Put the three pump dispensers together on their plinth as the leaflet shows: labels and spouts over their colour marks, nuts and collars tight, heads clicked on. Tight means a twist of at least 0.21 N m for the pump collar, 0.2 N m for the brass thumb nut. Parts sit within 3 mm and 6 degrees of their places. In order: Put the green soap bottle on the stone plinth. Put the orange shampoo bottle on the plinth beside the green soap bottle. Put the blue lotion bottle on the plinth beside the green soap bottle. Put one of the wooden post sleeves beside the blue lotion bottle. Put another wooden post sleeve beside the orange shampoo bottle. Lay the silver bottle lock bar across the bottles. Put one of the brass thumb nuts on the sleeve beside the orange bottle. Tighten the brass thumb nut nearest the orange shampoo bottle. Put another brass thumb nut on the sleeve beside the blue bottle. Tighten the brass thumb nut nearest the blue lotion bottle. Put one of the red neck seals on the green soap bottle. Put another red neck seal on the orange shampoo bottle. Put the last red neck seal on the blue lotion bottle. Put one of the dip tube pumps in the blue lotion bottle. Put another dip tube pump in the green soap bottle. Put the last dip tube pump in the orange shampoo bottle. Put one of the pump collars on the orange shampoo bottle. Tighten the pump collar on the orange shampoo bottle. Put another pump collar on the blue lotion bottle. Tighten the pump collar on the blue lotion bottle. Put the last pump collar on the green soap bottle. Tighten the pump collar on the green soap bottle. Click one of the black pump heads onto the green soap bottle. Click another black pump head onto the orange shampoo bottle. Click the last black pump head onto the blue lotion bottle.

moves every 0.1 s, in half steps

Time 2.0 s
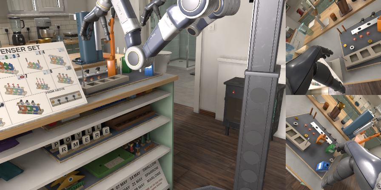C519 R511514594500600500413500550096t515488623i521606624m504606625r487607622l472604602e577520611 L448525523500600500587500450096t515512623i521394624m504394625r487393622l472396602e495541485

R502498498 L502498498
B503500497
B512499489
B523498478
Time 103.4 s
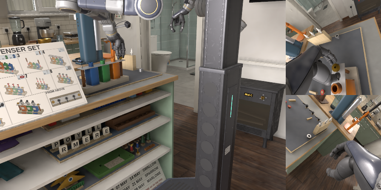C519 R554527648500600500413500550034t515522624i524572626m506571625r490540566l479539559e633522609 L466556585500600498477498403032t515476624i524430626m506430625r490459565l478461559e431483491

L504498496500442500500r500501501
L504500496500438500500
L500500498500434502500
L500498500502432502500e502510544
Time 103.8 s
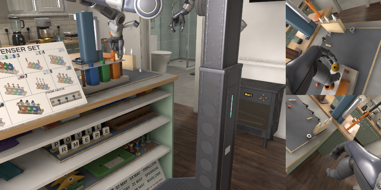C519 R554527648500600500413500550034t515522624i524572626m506571625r490540566l479539559e633522608 L466556585501600498522498403032t515476624i524430626m506430625r490460566l478461560e432476497

L500498500502418502500
L500498500500402502500e515518593
L502498498500394502500e526518608
L502498498500390502500
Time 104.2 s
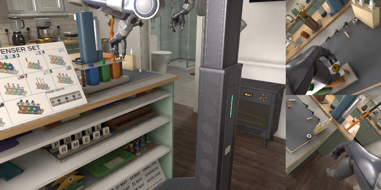C519 R554527648500600500413500550034t515522624i524572626m506571625r490540566l479539559e633522608 L466556585501600500579499439032t515476624i524430626m506430625r490460566l478461560e435480514

L502500498500390502500e538530599
L502504496498390500500t500499500i500503500m500501500e543522588
L501506494498390500500t500495500i500507500m500505500e554490583
L501504494498392500500e559460571
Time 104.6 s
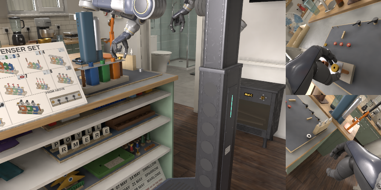C519 R554527648500600500413500550034t515522624i524572626m506571625r490540566l479539559e633522608 L466556585500600500599500516028t515475624i524432626m506432625r490460566l478461560e445482533

L502498496498424500500t500496500i500505499m500505500e545462546
L502496498500466500500t500496500m500504500
Lt500494499i499505499m500503499r500500499
Lt501486496i499509498m500506497r500500497l501500497
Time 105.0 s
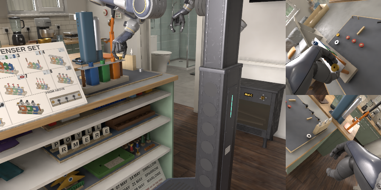C519 R554527648500600500413500550034t515522624i524572626m506571625r490540566l479539559e633522608 L466556585500600500587500549020t515471625i524436625m506436626r490460566l478461560e450478539

L500500496500532500500t502481494i498511497m500508496
L500500496500574500500t502483494i498509497m500506497r500500497e485474471
L500500496500596500500t501484495i498510497m500507498r500500497l501500498
L500498496500602500500l501500498
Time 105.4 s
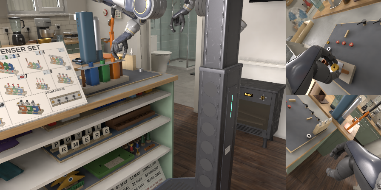C519 R555527648500600500413500550034t515522624i524572626m506571625r490540566l479539559e633522608 L466556585500600500600500506018t516470624i524437625m506437624r490460562l479461556e447473533

L500498496500602500500t501485496m500506498r500500497l500500498
L500500496500602500500t500486496r500500497l500500498e462478417
L500500496500602498500t500487497i499509498m500504499l500500498
L500500496500602498500t500488497i499508498r500499497l500499498e471480402
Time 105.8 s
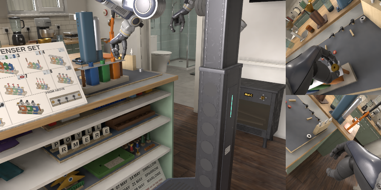C519 R554527648500600500413500550034t515522624i524572626m506571625r490540566l479539559e633522608 L466556585500600500576500435018t516470624i524438626m506438625r490460559l479461554e439469516

L500500496500594500500t500489497i499507498m500503499l500499498e473502408
L500502496500580500500t499491497m500503499e470534417
L500502496500572498500t499493498i499506498m500502499r499499499l500499499e477534430
L500502496500566496500t499494498r499498499e489516451
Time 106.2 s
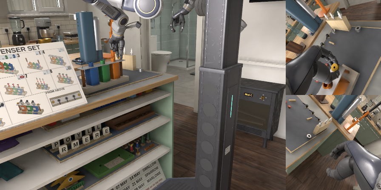C519 R554527648500600500413500550034t515522624i524572626m506571625r490540566l479539559e633522608 L466556585499600499521499402018t515470624i524437626m507437625r490459557l478459552e434472498

L500502496500558498500e490520463
L500500496502554498500t500492498i498507498m500503499
L498500496500552498500t500490498m500504499e490540479
L498502498500556498500t501489497i498508498m500505498l500499500e484586477
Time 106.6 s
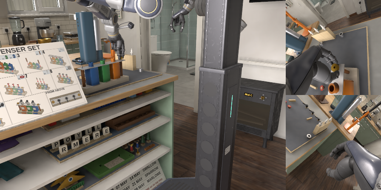C519 R554527648500600500413500550034t515522624i524572626m506571625r490540566l479539559e633522608 L466556585499600500479500402019t515470624i524437626m507437625r490457556l478459551e432477492

L500500498500560498500e484626481
L500500496500562498500m500503499e496630498
L500502496500574498500t500490497
L500500498498588498500t500491498i499508498
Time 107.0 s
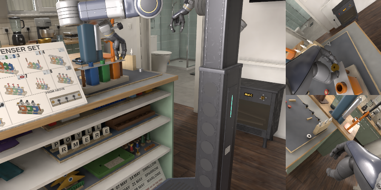C519 R554527648500600500413500550034t515522624i524572626m506571625r490540566l479539559e633522608 L466556585500600500435500424018t516470624i524437626m506437625r490457556l478458551e431501491

L500500498498598500500t500492498
L500500498500602500500e513510591
L500500498500604500500i499507498
L500500498500604500500t500492498i499506498m500502499e526476606
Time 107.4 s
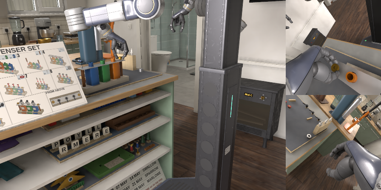C519 R554527648500600500413500550034t515522624i524572626m506571625r490540566l479539559e633522608 L466556585500600500401500489018t515471624i524438626m506437625r490457556l478458551e434505509

L500500498500576500500t500493498
L500500498500534500500
Lm500502500
Lt500491498i498507498
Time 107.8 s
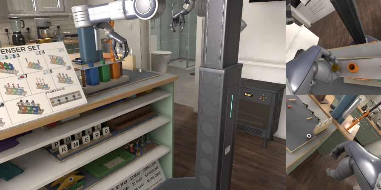C519 R554527648500600500413500550034t515522624i524572626m506571625r490540566l479539559e633522609 L466556585501600500403501523019t516471624i525438626m506437625r490457556l478458551e436502519

Lt500493498i498506498m500501500
hold
Ll501501500
hold
Lt500491498m500502499
Li499507498
hold
Ll500499500
Lt500494499i499505499
Lt500498500i500501500m500501500l501500500
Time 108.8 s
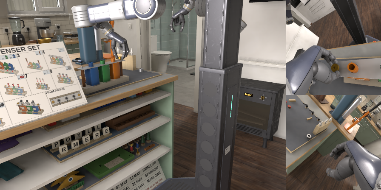C519 R554527648500600500413500550034t515522624i524572626m506571625r490540566l479539559e633522609 L466556585500600500403500523019t516471624i524437626m506437625r490457556l478458551e436502519

L500500498500492500500t500501500i500499500m500499500l500501500
L500500498500456502500t500502500i500498500m500497500e486504459
L500500496500418502500t500504500i500497500m500496500
L499498494500404500500t500504500i500496500m500495500e475502406
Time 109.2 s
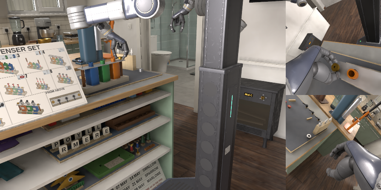C519 R554527648500600500413500550034t515522624i524572626m506571625r490540566l479539559e633522608 L466557585499600499402499482025t516474624i524434626m506434625r490457556l478459551e434503510

L499496494502402500500i500496500
L502496496502400500500t500501500i499496500r500502504l500500503e486480413
L502496498502402500500m500499500r500501503l501501503
L502496500502416498500m500499500r500502507l502503504e495446450
